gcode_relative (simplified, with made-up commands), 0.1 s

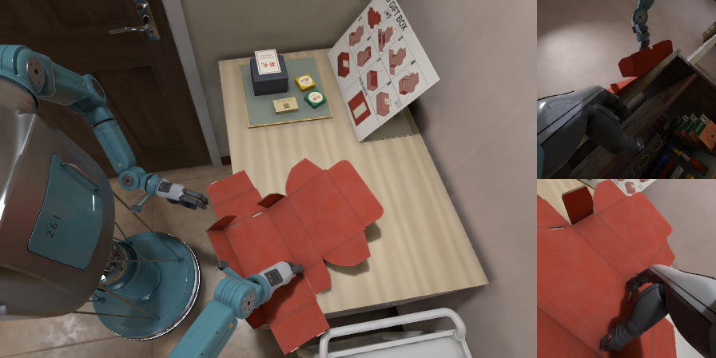R 563 -126 835, 3 1 -100, 91 42 3, 96, tips 15 -12 122, 21 104 125, 4 107 125. L 329 136 748, 68 -23 -70, -66 22 -71, 48, tips 15 -16 124, 21 -78 126, 4 -78 125. Base. Camera 527 -261 1704, 4 45 -89, 100 -7 1

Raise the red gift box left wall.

T1 G91 G1 X0.0 Y0.0 Z0.0 A0.0 B0.0 C0.0 S87.3
T2 G91 G1 X10.0 Y4.0 Z-1.7 A0.0 B0.0 C0.0 S47.0
